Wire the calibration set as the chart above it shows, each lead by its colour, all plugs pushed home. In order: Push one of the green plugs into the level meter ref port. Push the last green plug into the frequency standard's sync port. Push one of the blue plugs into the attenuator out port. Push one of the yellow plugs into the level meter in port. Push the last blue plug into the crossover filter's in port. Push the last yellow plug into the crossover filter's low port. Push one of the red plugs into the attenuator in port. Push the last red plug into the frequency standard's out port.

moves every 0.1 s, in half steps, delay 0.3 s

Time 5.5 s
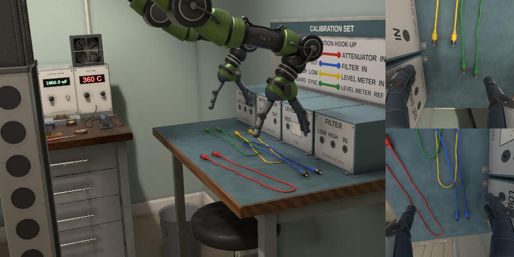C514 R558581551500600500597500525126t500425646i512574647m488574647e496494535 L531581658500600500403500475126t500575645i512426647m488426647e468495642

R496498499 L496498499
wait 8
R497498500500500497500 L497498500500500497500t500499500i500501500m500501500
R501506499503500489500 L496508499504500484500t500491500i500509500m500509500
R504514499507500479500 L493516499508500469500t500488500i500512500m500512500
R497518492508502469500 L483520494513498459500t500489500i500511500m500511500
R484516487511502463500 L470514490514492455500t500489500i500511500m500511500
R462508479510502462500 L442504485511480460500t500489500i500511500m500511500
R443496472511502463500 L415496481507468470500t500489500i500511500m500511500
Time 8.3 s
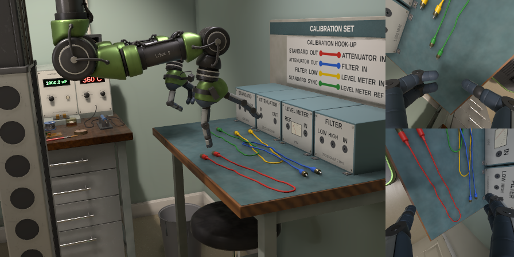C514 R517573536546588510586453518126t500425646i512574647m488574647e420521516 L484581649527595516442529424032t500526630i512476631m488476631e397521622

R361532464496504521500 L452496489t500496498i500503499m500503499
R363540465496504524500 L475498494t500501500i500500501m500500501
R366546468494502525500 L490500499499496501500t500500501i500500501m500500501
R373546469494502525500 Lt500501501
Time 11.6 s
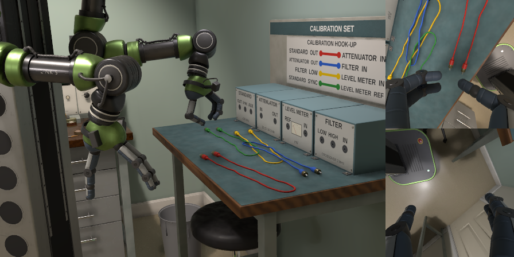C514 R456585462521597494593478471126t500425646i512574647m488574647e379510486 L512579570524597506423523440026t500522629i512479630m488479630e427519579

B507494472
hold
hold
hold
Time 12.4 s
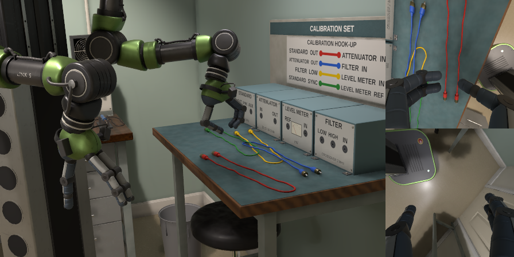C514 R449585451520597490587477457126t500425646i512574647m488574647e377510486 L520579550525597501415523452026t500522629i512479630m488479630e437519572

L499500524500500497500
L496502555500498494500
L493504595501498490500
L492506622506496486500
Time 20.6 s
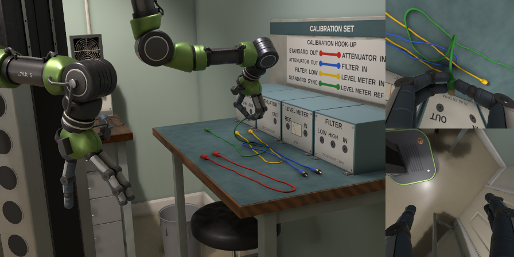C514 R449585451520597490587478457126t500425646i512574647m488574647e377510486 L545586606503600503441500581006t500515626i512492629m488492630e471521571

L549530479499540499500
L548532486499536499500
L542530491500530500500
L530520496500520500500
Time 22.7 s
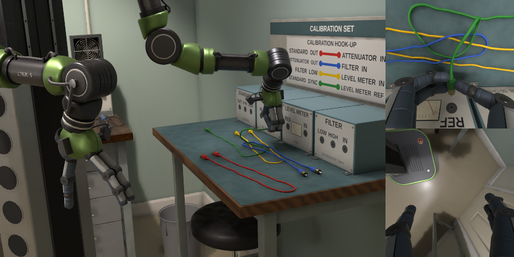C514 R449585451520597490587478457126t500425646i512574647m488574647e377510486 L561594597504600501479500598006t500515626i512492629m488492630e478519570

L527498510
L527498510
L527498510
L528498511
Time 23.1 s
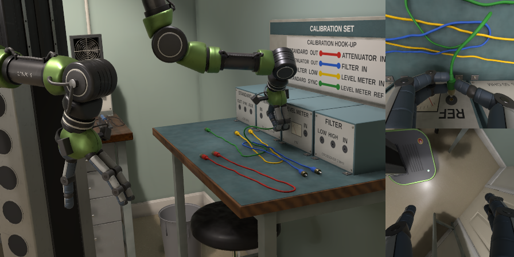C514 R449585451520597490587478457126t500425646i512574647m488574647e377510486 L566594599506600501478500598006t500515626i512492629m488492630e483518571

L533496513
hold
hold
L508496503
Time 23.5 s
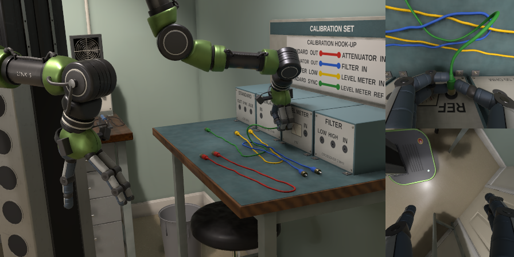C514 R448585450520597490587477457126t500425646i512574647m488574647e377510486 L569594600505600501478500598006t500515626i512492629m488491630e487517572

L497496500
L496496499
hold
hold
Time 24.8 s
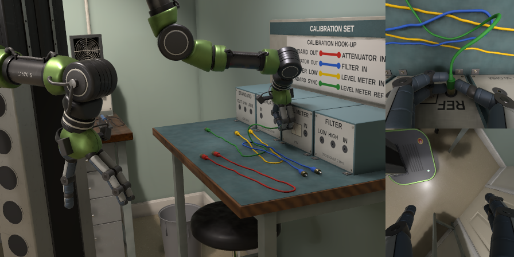C514 R449585451520597490587478457126t500425646i512574647m488574647e377510486 L569593600506600501478500598014t500517628i512486630m488486630e486517572

hold
L490486499500494500500t500501500i500499500m500499500
L479464496500486500500
L460446497500474500500
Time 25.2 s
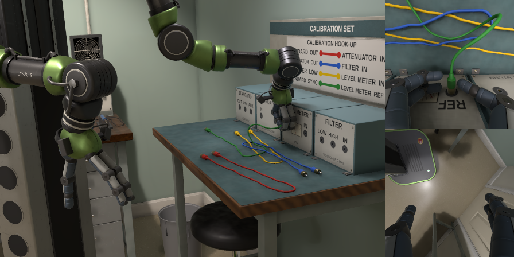C514 R449585451520597490587478457126t500425646i512574647m488574647e377510486 L569593600506600501478500598024t500521630i512480631m488480631e486517572

L442440502500462500500
L427448512500454500500
L419458524500448500500
L421470537500448500500
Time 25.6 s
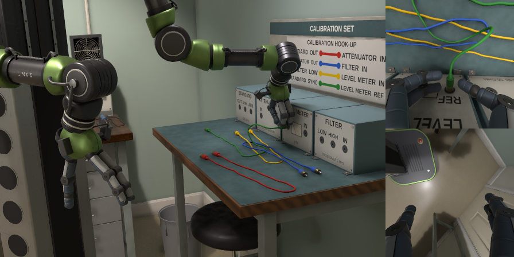C514 R449585451520597490587478457126t500425646i512574647m488574647e377510486 L564587600506600502468500595026t500522630i512479631m488479631e482518571

L424482551500446500500
L430492563500446500500
L431498570500446500500
L434500572499446501500
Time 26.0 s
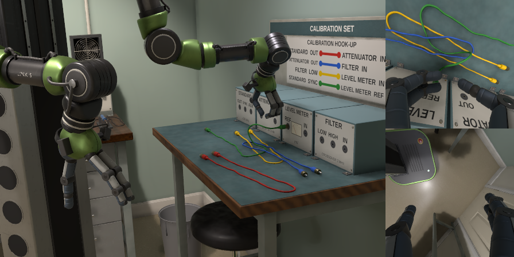C514 R449585451520597490587478457126t500425646i512574647m488574647e377510486 L553582605506600503444500583026t500522630i512479631m488479631e475520572

L432500574499446501500
L432500574500446500500
L431500572501446501500
L430502574503448497500
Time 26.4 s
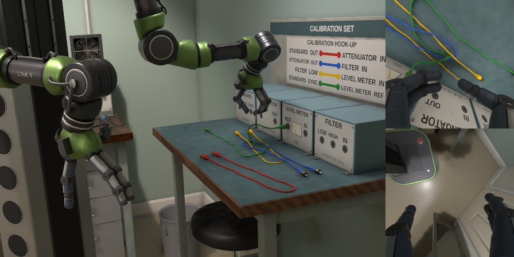C514 R449585451520597490587478457126t500425646i512574647m488574647e377510486 L543582616504600504423501563026t500522630i512479631m488479631e473520574

L427502577504448496500
L427502580506448491500
L425502581506448491500
L427504580506448491500
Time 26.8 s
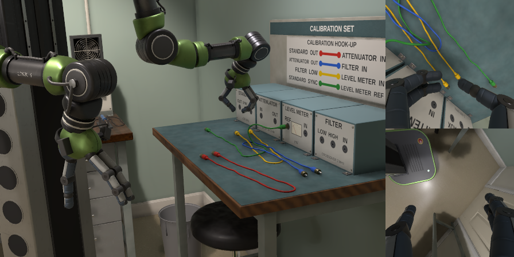C514 R449585451520597490587478457126t500425646i512574647m488574647e377510486 L533582627504600506408502540026t500522630i512479631m488479631e472520576

L430508574504448493500
L437514567504450493500
L444520560503452494500
L451528553500454497500
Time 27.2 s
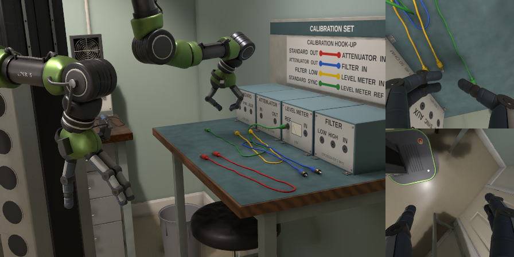C514 R449585451520597490587478457126t500425646i512574647m488574647e377510486 L521583641507599510401506510026t500522630i512479631m488479631e470520578

L456534547499454499500
L461536543497454500500
L463538540496456501500
L468536535496460504500
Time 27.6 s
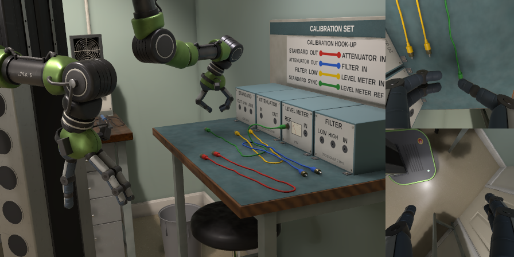C514 R449585451520597490587478457126t500425646i512574647m488574647e377510486 L515587649506599512401508488026t500522630i512479631m488479631e471520582

L472530531496464504500
L479522521497474503500
hold
L493504504499492501500
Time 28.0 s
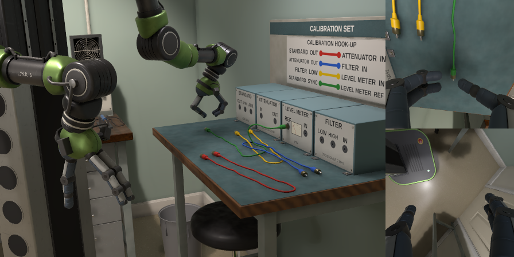C514 R449585451520597490587478457126t500425646i512574647m488574647e377510486 L510593655503599510406506467026t500522630i512479631m488479631e474518588

hold
hold
hold
hold
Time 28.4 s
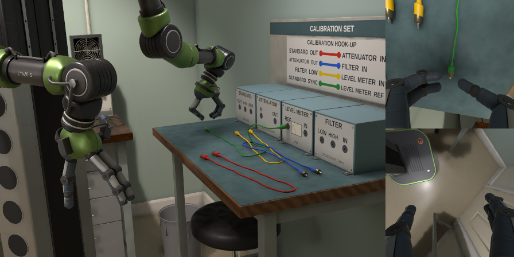C514 R449585451520597490587478457126t500425646i512574647m488574647e377510486 L509594657501600509408505460026t500522630i512479631m488479631e475517591

L500522497497502503500t500498499i500501500m500501500
L503546497493504504500t500496498i500503499m500503499
L503562497492506506500t500498499i500501499m500501499
L501564499t500496499i500503499m500503499
L500556497t500501501i500500501m500500501
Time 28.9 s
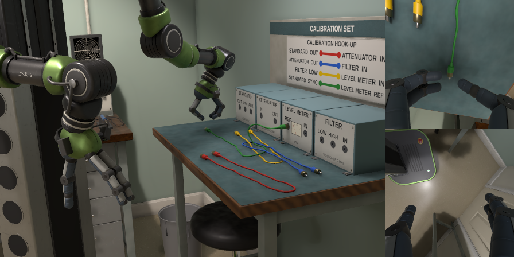C514 R449585451520597490587478457126t500425646i512574647m488574647e377510486 L508597656500600508408503460024t500521629i512480631m488480631e476517592

L499546496t500501501i500500501m500500501
hold
L497514497
Lt500497501i500504500m500504500
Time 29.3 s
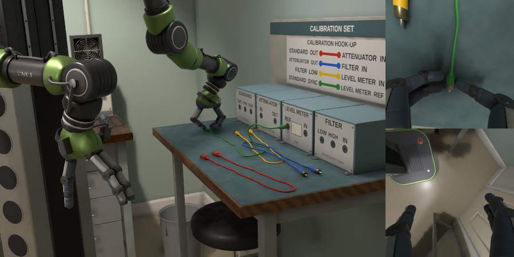C514 R449585451520597490587478457126t500425646i512574647m488574647e377510486 L509606656498600505407500462021t500519629i512481631m488481631e479515597

Li500505500m500505500
Lt500497501m500505500
Lt500497501i500505500m500505499
Lt500497501i500505500m500505499
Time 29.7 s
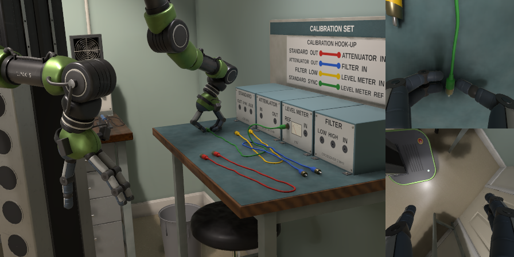C514 R449585450520597490587478457126t500425646i512574647m488574647e377510486 L508607656498600505407500462017t500518628i512483630m488483631e480514598

Lm500505500
Lt500499501i500504500m500502500
Lt500502501i500504500m500499500
Lt500501501i500499500m500501499
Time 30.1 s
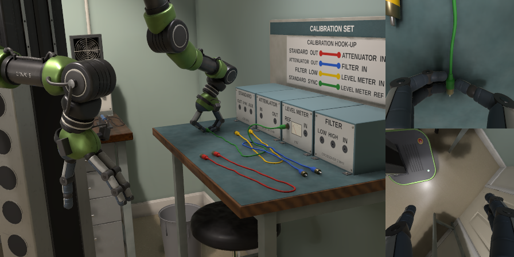C514 R449585450520597490587477457126t500425646i512574647m488574647e377510486 L508607656498600505407500462011t500516628i512489630m488488631e480514597

Lt500495498i500503498m500505497
Lt500488494i500507496m500510495
Lt500484490i500511494m500513493
L501502499t500486492
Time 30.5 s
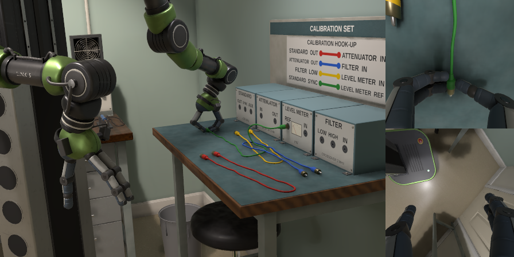C514 R449585451520597490587478457126t500425646i512574647m488574647e377510486 L508607656498600505407500462010t500517628i512490630m488489630e480514598

L501486499500508500500
L500468500500518500500
L503456503500530500500
L506454506500538500500
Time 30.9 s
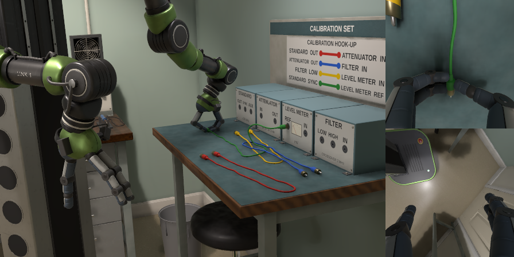C514 R449585451520597490587478457126t500425646i512574647m488574647e377510486 L509607656498600505407500463006t500514626i512491629m488490630e480514597

L511462511500544500500
L516472515500548500500
L520478520500550500500
L523482523500552500500
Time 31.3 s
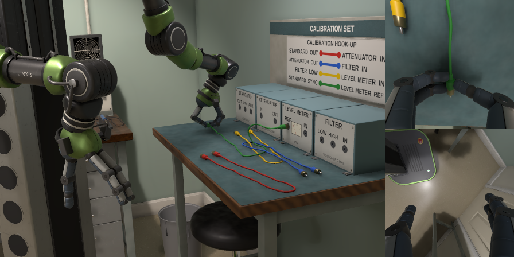C514 R449585451520597490587478457126t500425646i512574647m488574647e377510486 L510601657499600505402500479006t500514626i512491629m488490630e478516594

L526484523500552500500
L526484523500552500500
L523484523500552500500
L523484523500554500500
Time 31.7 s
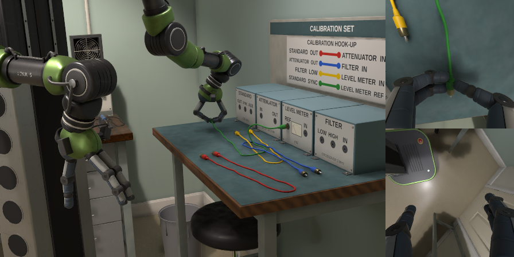C514 R449585451520597490587478457126t500425646i512574647m488574647e377510486 L513599660501600505400500506006t500514626i512491629m488490630e479516593

L521484521501554499500
L523484523503554500500
L521484521501552499500
L523484523501552501500
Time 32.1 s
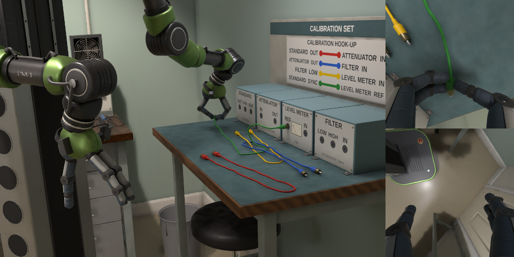C514 R449585451520597490587478457126t500425646i512574647m488574647e377510486 L517596664502600504406500533006t500514626i512491629m488490630e479516593

L523482523500552500500
L524484521500552500500
L523482523500552500500
L523484523500552500500
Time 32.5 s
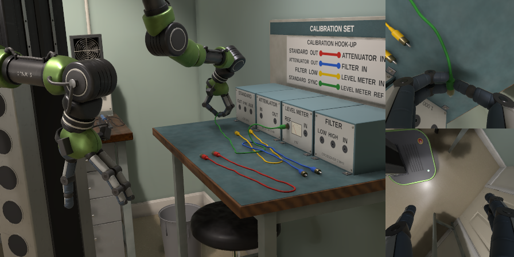C514 R449585451520597490587478457126t500425646i512574647m488574647e377510486 L521594667503600504418500558006t500514626i512491629m488490630e479516592

L523484523500552500500
L524486521500552500500
L528492520501548499500
L533498518501544499500
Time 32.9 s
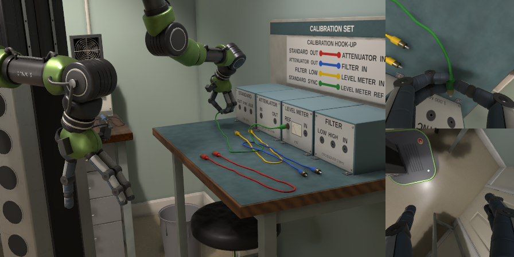C514 R449585451520597490587478457126t500425646i512574647m488574647e377510486 L525592671504600502440500580006t500514626i512491629m488490630e479516592

L535506515501540499500
L537508514501538501500
L535510513501534501500
L531510511500528500500
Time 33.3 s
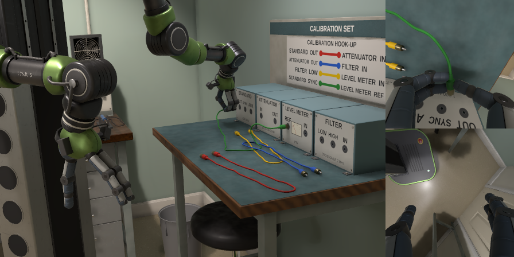C514 R449585451520597490587478457126t500425646i512574647m488574647e377510486 L530592674504600502458500591006t500514626i512491629m488490630e480516593

L521506507500520500500
hold
hold
hold
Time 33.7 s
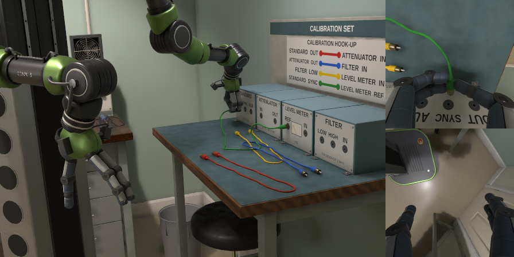C514 R449585451520597490587478457126t500425646i512574647m488574647e377510486 L535593675504600501473500596006t500514626i512491629m488490630e482514596

hold
hold
L508498503
L520496506500502500500
L525496508
